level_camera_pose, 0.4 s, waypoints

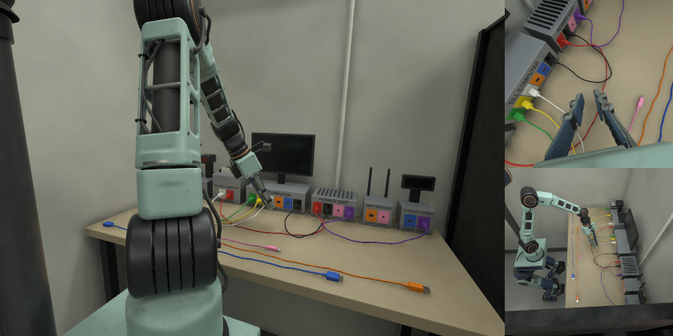R 54 264 779, 48 86 15, 30 0 -96, 25. Base. Camera 363, 0 19 98, 100 -2 0
R514566445548586515530500404025 B500500500

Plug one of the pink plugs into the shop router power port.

R513569424549587490480500402025
